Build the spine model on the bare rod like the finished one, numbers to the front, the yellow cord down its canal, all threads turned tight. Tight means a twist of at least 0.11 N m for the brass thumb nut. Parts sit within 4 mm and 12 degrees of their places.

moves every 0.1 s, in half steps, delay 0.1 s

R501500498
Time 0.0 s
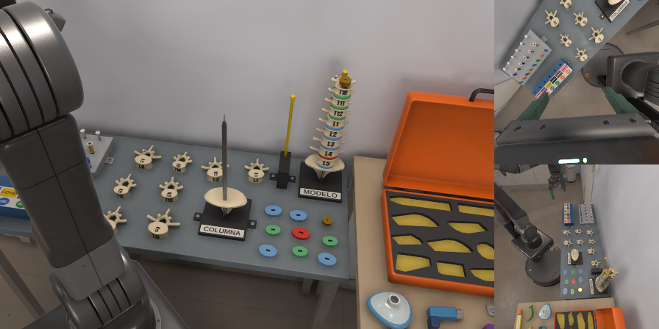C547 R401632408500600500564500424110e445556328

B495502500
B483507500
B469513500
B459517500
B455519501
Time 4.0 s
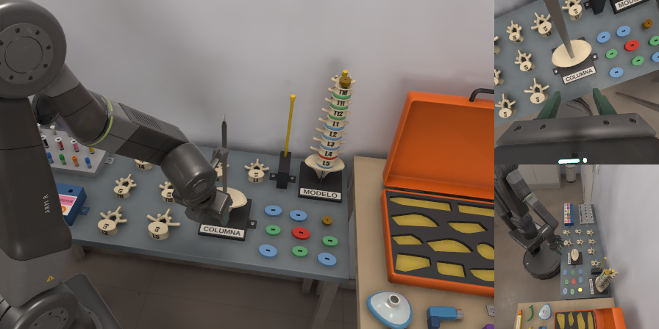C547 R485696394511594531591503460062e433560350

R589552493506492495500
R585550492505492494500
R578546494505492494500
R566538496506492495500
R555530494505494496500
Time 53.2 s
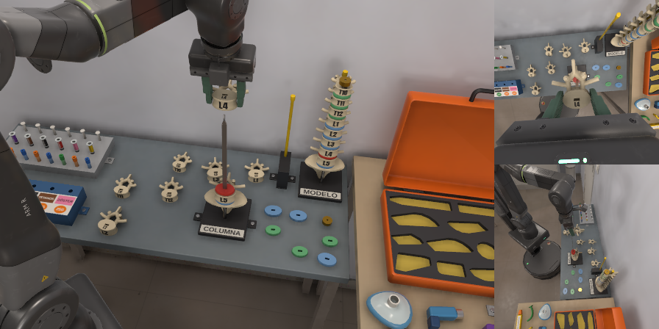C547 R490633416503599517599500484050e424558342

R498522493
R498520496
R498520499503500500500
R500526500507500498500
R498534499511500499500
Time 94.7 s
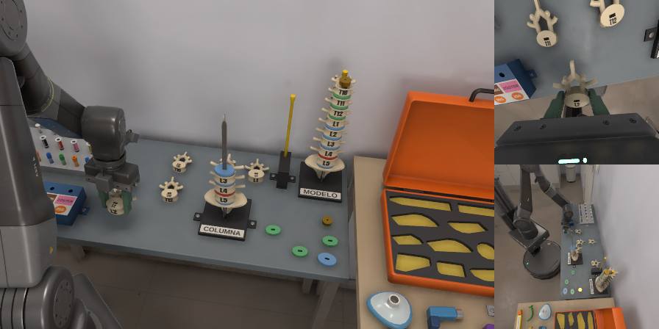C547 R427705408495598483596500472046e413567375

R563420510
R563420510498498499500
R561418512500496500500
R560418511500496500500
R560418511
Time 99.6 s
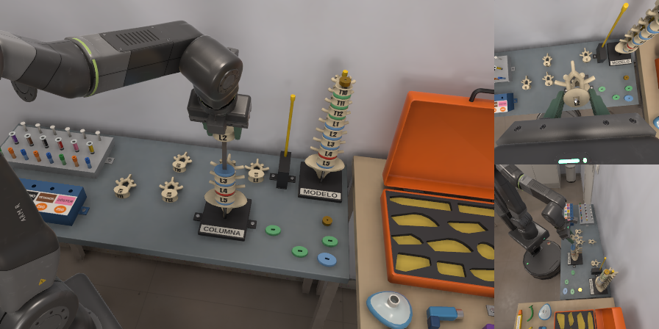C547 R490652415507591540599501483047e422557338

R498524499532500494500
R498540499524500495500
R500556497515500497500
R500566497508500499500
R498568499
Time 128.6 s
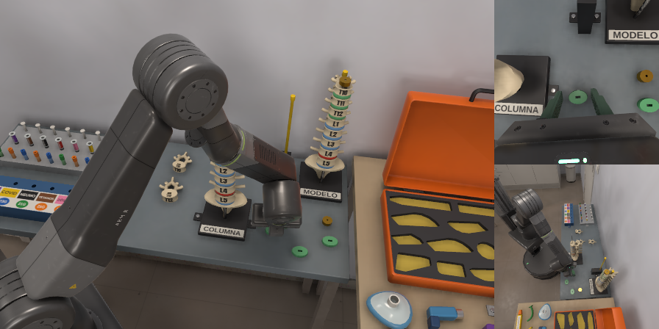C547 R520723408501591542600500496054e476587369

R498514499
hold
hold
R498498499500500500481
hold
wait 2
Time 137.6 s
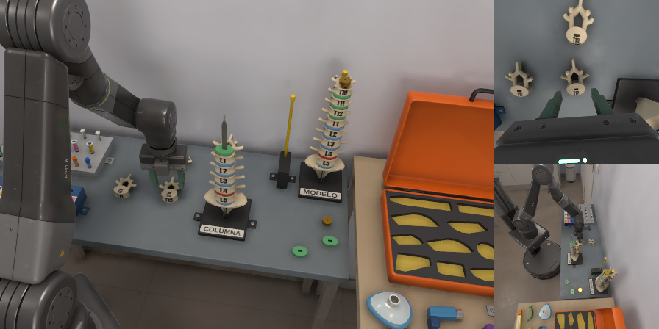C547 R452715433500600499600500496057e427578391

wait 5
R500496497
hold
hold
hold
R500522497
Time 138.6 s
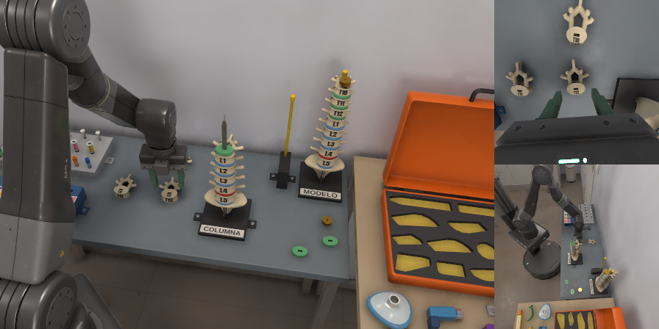C547 R452715433500600500600500496057e427578391

R498544499
R498546499
R498538499
R500524497
R500512497
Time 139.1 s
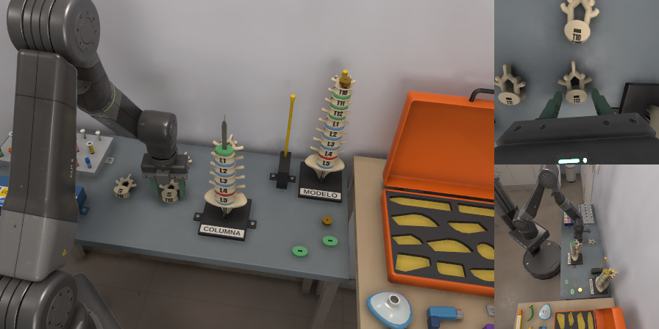C547 R452725433500600500600500496057e428584398

R500504497
hold
hold
R501498498500500500482
hold
hold
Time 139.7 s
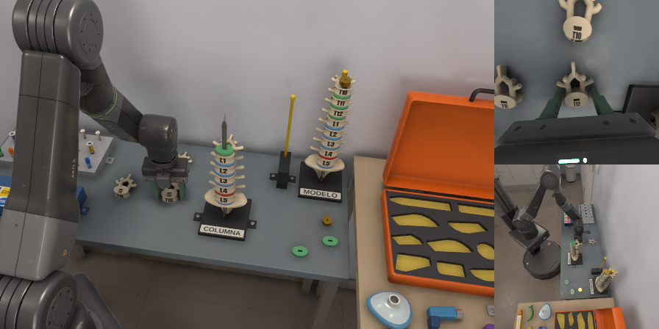C547 R452726433500600500600500496057e428585399

hold
hold
hold
hold
R500498497502500501496
hold
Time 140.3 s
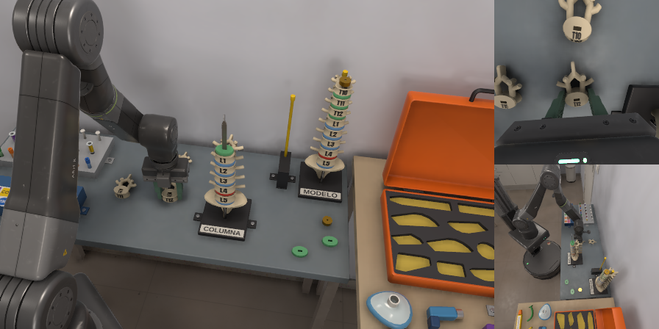C547 R452726433500600500600500496043e428585399

R500498497500500500500
hold
hold
R500480497
R501456498
R506426495
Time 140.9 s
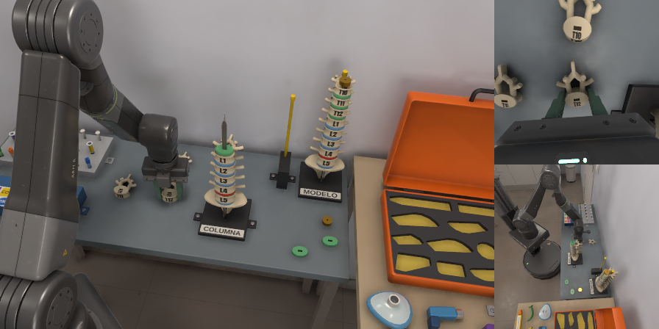C547 R452725433500600500600500496043e428584398

R515406491500502500500
R521396489
R525396491498502499500
R526396490498504499500
R526396490498504499500
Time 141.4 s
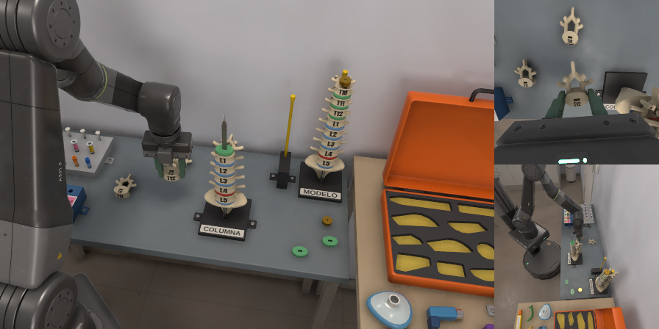C547 R457700431500600500600500495043e427571380

R527398488
R529398489497502500500
R533398490499504502500
R537400491500504500500
R543402490
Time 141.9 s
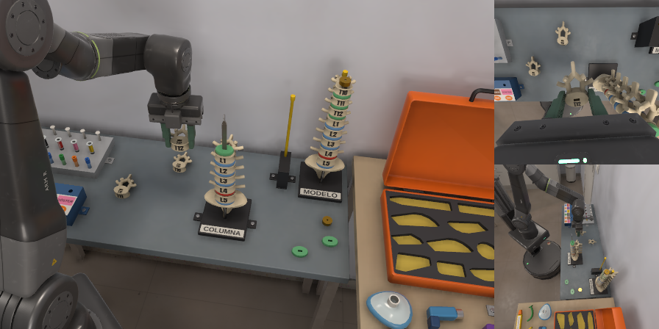C547 R465672429500600499600500492043e425563362

R547406491
R553408490500502500500
R555412487500504500500
R555420477501504498500
R554430469503504500500
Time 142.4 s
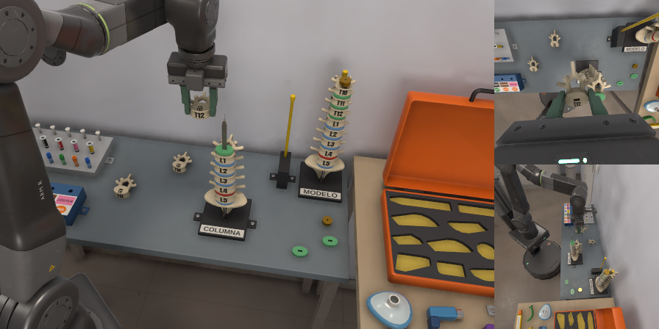C547 R478646426500600499599500490043e426561355

R544444463502506501500
R534458463500506500500
R522472471
R513482480500502500500
R504492488
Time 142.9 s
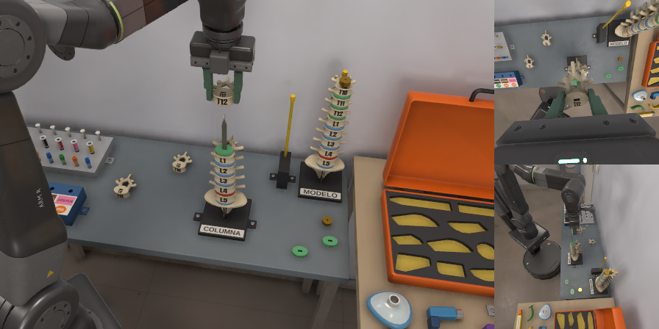C547 R490632418500600500599500485043e428560350

hold
R500500497
hold
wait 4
R497500500
hold
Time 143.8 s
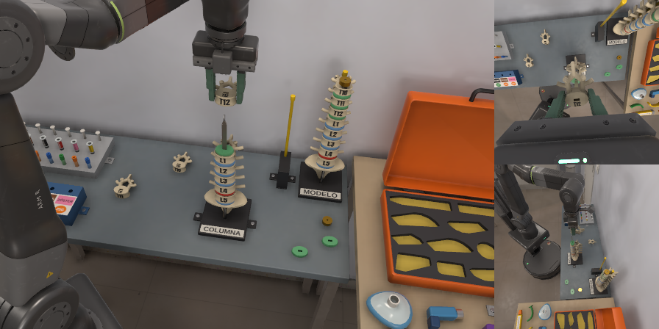C547 R491631417500600500599500485043e428559350

R498498499
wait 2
R497510490501502498500
R497522485501504498500
R497524485
R497522490
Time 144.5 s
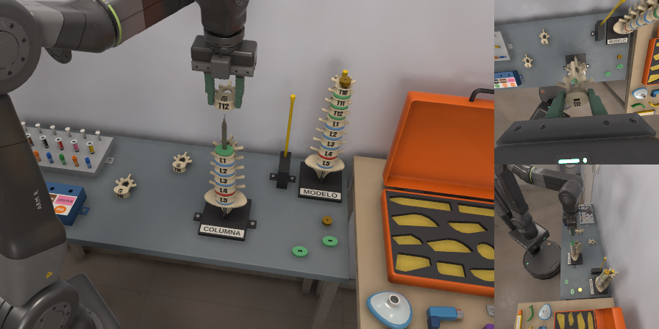C547 R490633415500600500599500483043e427559349

R498520496
R498520499
R498524499503500500500
R498530499507500498500
R500530500518500496500
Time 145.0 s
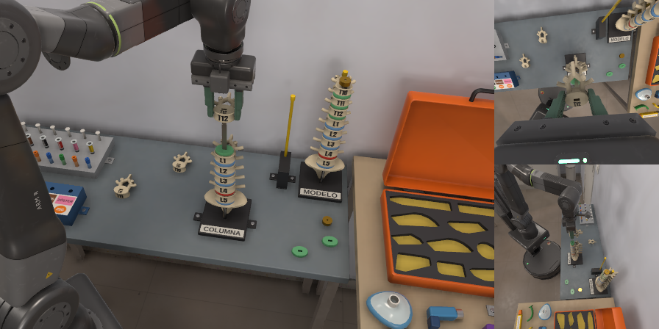C547 R490640414500600501599500483043e427559349

R500528500530500493500
R499526502536500492500
R499526502535500494505
R500528500535500494500
R500528500535500494500
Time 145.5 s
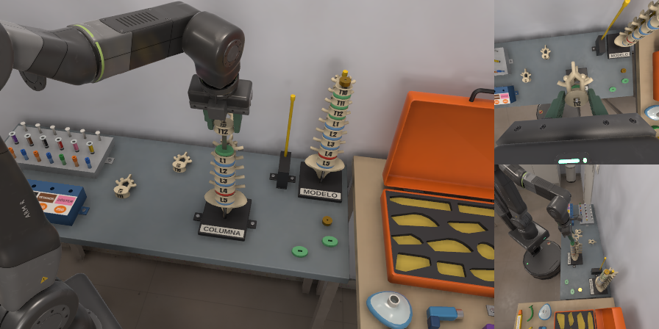C547 R490648415505596528599499483043e423557340

R500526500535500494500
R500526500533500493500
R498530499526500495500
R498530499520500497500
R500524497510500497500
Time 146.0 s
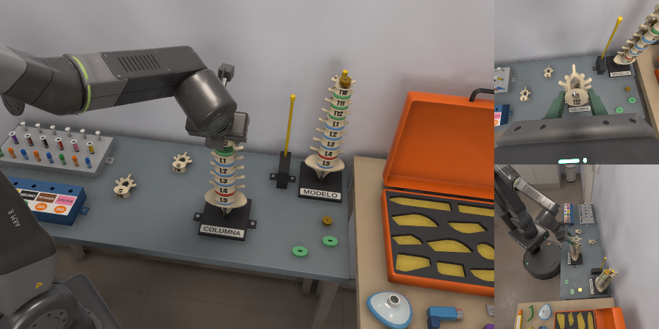C547 R490656415510582557598500483043e421557336

R500516497501500498512
R498508499
hold
hold
hold
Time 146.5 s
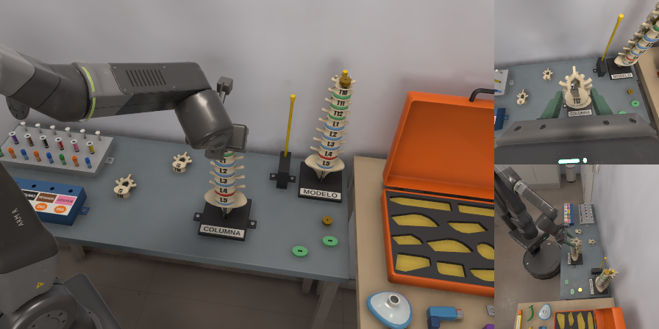C547 R490660415511579560598499482055e423557337

hold
R496496482
R492492464
R493488450
R500494444497500500500
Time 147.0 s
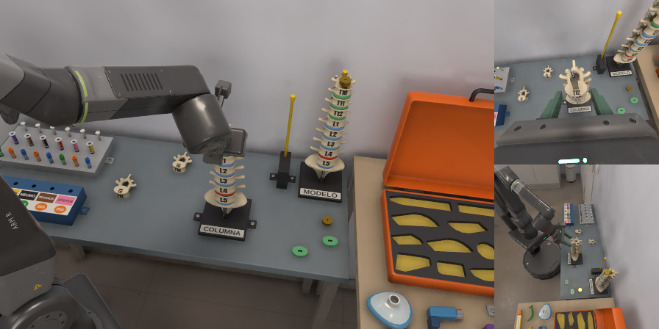C547 R489659410511579560598499482055e421556334

R521526453488500503500
R546560467481500505500
R560578481478498506500
R564580486476498505500
R562580485475498503500
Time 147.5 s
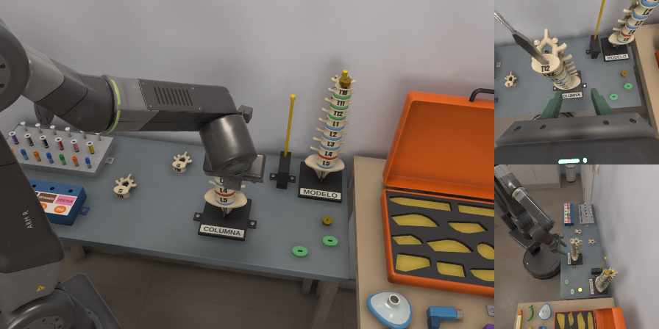C547 R499672400508587548599500484055e429558339

R562580485473498502500
R565578484472498501500
R565576484470498500500
R565576482470496502500
R563574483473496502500
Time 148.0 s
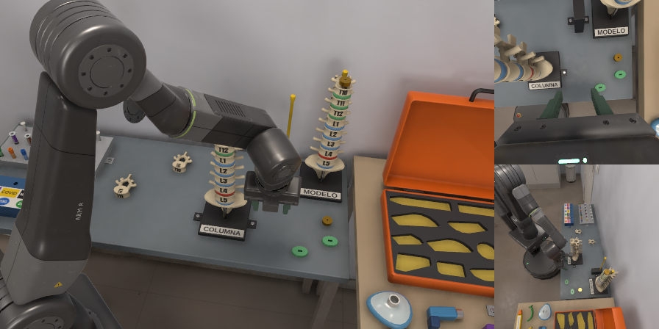C547 R518694396505597523599499486055e453568356

R561570484476498502500
R554566486478498503500
R545556487483498502500
R536544490489498501500
R526530492492498501500
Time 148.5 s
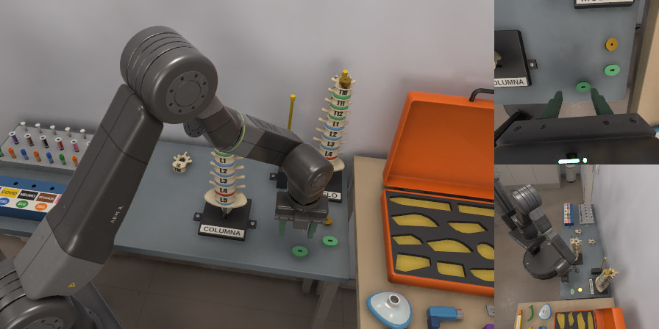C547 R533712393501600503599499489055e472584369

R516520495494500501500
R507510498
R501500498500500500500
hold
hold
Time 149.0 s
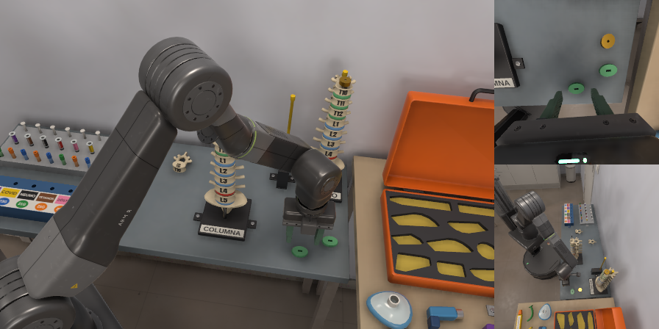C547 R536716392500600500599500490055e477589371

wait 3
R497498500
hold
R499498502
hold
hold
R496522499
R496542499
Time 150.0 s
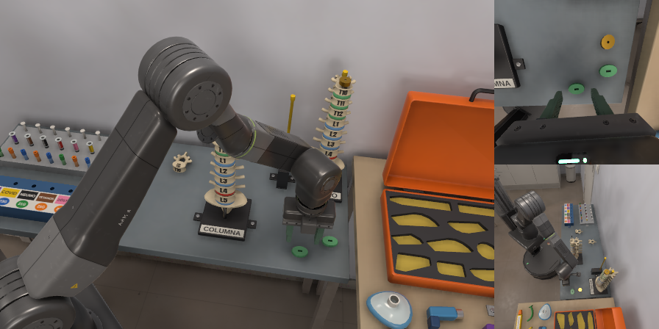C547 R536716392500600500599500490055e477589371

R498546499
R500538500
R498526499
R497512500
R498504499
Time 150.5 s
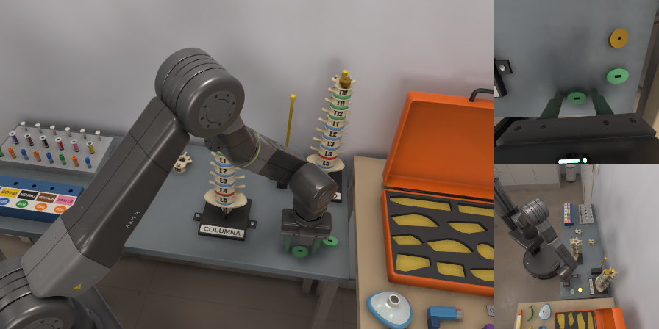C547 R536727392500600500599500490055e482595374

R498500499
hold
R498498499500498500481
hold
hold
hold
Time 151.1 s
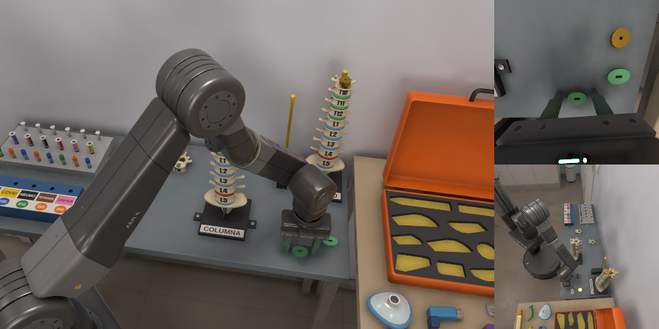C547 R536727392500600500600500491055e482595374

hold
hold
hold
R497498500500500500495
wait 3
R500480500
R497458500
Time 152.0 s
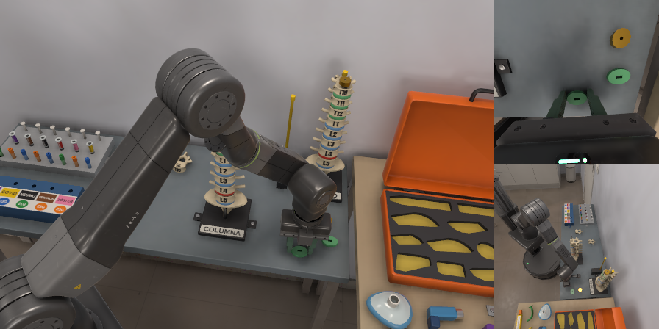C547 R536727392500600500600500491040e482595374

R488436506
R477420513
R470410520
R466406522500502500500
R462406524
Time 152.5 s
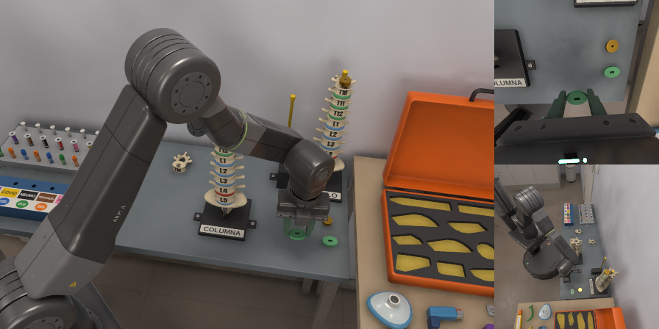C547 R532709395500600500600500491040e472584370

R462406524
R462408524
R462408524
R462406524
R463406525
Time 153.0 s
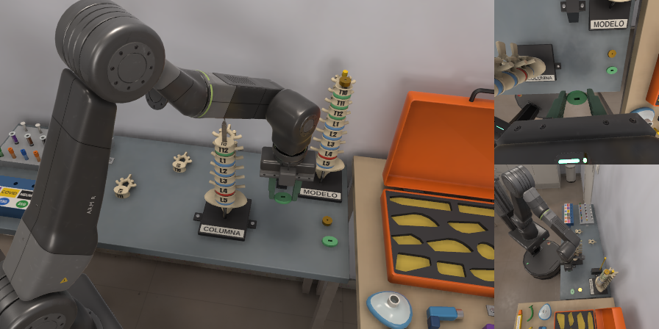C547 R521683401500600500599500490040e455572364

R465408523
R465408523
R464406520502502501500
R466404522
R464406520500502500500
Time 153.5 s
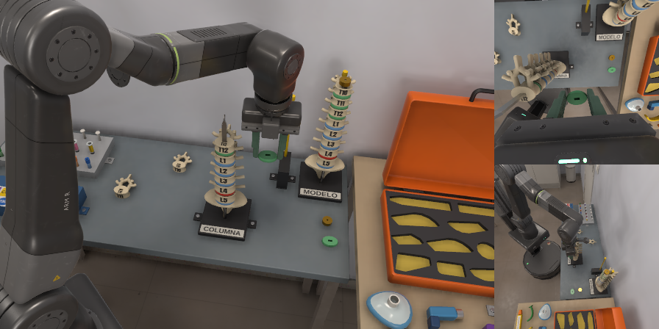C547 R512657408500600500599500489040e442564357

R461410521498504499500
R453422522
R445438523500504500500
R443460522
R448478518500502503500
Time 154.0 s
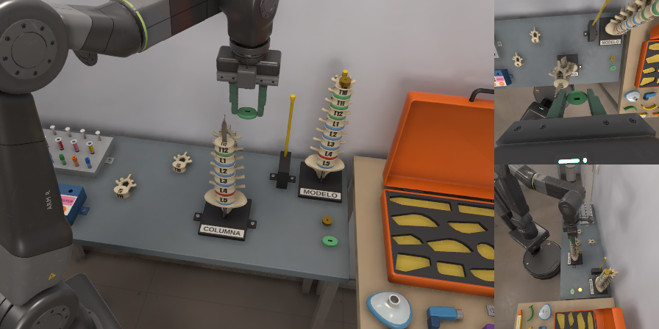C547 R500635414501600500599499486040e432561352

R462488514500502503500
R475494506
R486498502
hold
hold
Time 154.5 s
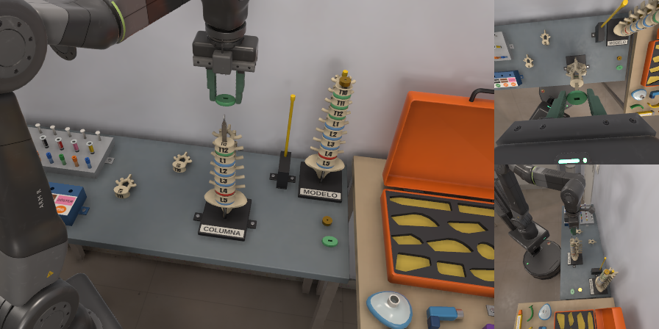C547 R490631418500600500599500485040e428560350

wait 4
R500500497
hold
hold
hold
R497510490501502498500
R497520485
R497522488
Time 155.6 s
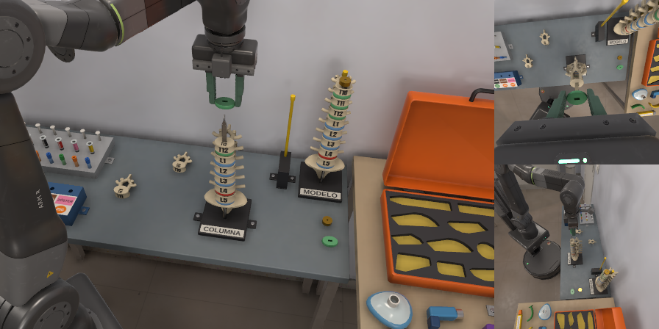C547 R490633416500600500599500484040e428559350

R496520492
R498518496
R500518497
R500524497
R498532499
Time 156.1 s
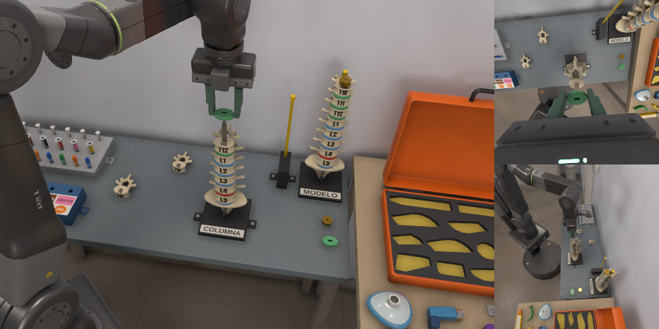C547 R490639415500600500599500484040e428559349

R498544499
R500554497
R500552497
R498546499
R498532499
